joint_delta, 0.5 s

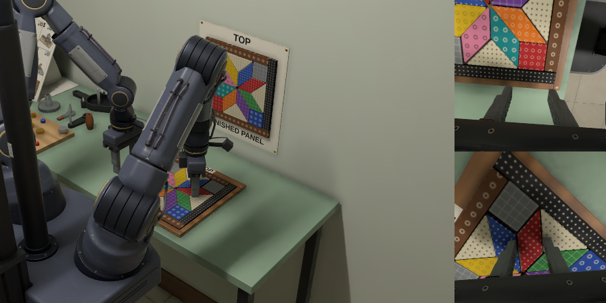R joints -21 46 -3 105 -27 39 86, 438 -71 27, 0 0 -100, -71 -70 0, 40. L joints -18 28 6 125 -34 41 -37, 337 97 81, 0 0 -100, -100 0 0, 52. Torso joints 494. Camera -583 -902 991, 69 49 -54, 61 -79 5

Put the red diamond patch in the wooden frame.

R557401503527511551416515 L552432505514521529424516
